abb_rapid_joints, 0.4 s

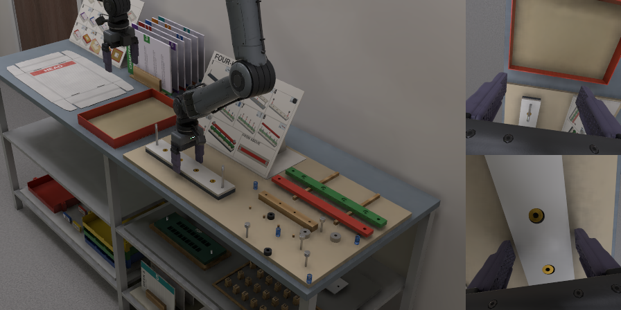R joints -6 27 -85 87 7 -60 -11, 31 -72 47, 0 0 -100, -100 0 0, 81. L joints -44 78 -43 139 -4 -57 -5, 40 291 266, 0 0 -100, 100 0 0, 94. Torso joints 735. Base. Camera -1023 -1422 1145, 58 62 -53, 74 -67 2
T_ROB_R: MoveAbsJ [-5.8,26.5,-85.1,87.1,7.2,-60.0,-10.8], vmax, fine, tool0;
T_ROB_R: g_MoveTo 81.5;
T_ROB_L: MoveAbsJ [-43.9,78.2,-43.2,138.6,-3.9,-56.9,-5.4], vmax, fine, tool0;
T_ROB_L: g_MoveTo 94.0;
Set_torso [735.3];
Set_base [0.0,0.0,0.0];

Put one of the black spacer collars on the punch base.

T_ROB_R: MoveAbsJ [-5.3,28.6,-85.7,90.9,6.9,-62.0,-11.9], vmax, fine, tool0;
Set_base [0.0,0.1,0.0];
